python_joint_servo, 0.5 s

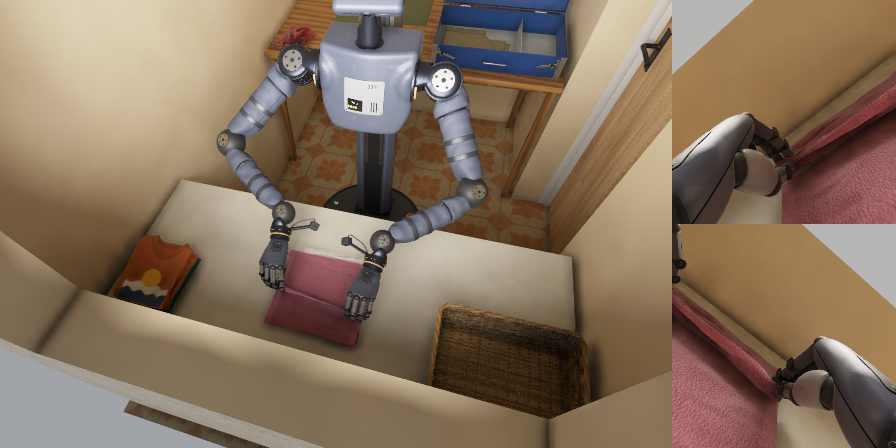R joints 50 38 -78 94 -20 -47 90, 659 -127 36, 58 8 -81, 80 11 59, 0, tips 14 45 125, 24 56 127, 4 47 125, -13 47 122, -28 49 109. L joints 44 29 -66 86 -18 -42 77, 688 102 35, 58 -9 -81, -80 12 -58, 2, tips 15 -43 122, 21 -60 125, 3 -60 126, -13 -54 122, -28 -56 109. Torso joints 657. Base. Camera 1093 234 1110, -53 -20 -82, -27 96 -6
right.servo_j([0.867, 0.657, -1.362, 1.636, -0.341, -0.815, 1.565])
right.gripper.move(0.000)
right.move_thumb(0.014, 0.045, 0.125)
right.move_index(0.024, 0.056, 0.127)
right.move_middle(0.004, 0.047, 0.125)
right.move_ring(-0.013, 0.047, 0.122)
right.move_little(-0.028, 0.049, 0.109)
left.servo_j([0.769, 0.511, -1.146, 1.499, -0.308, -0.736, 1.347])
left.gripper.move(0.002)
left.move_thumb(0.015, -0.043, 0.122)
left.move_index(0.021, -0.060, 0.125)
left.move_middle(0.003, -0.060, 0.126)
left.move_ring(-0.013, -0.054, 0.122)
left.move_little(-0.028, -0.056, 0.109)
torso.move(0.657)
base.move(0.000, 0.000, 0.000)

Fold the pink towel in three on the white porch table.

right.servo_j([0.806, 0.659, -1.363, 1.626, -0.524, -0.814, 1.682])
right.move_thumb(0.019, 0.081, 0.106)
right.move_index(0.018, 0.030, 0.116)
right.move_middle(0.005, 0.037, 0.120)
left.servo_j([0.686, 0.499, -1.106, 1.491, -0.506, -0.700, 1.451])
left.gripper.move(0.000)
left.move_thumb(0.017, -0.052, 0.119)
left.move_index(0.020, -0.051, 0.122)
left.move_middle(0.004, -0.055, 0.123)
